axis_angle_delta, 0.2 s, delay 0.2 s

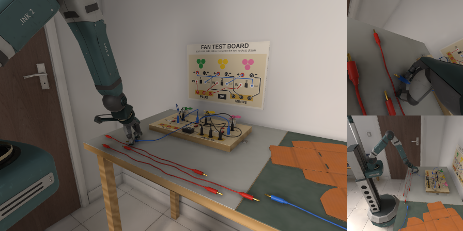R 571 -15 -3, 2 -13 -99, 99 13 0, 7, tips 18 31 107, 18 63 108, 6 44 74. Base. Camera -124 -415 364, 90 30 -31, 31 -95 -3

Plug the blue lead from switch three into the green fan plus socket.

position: 0.0 0.0 0.0; gripper: 0.0; thumb: 0.0 0.5 0.0; index: 0.1 -0.6 0.0; middle: 0.0 0.0 0.0
base: 0.0 0.0 0.0
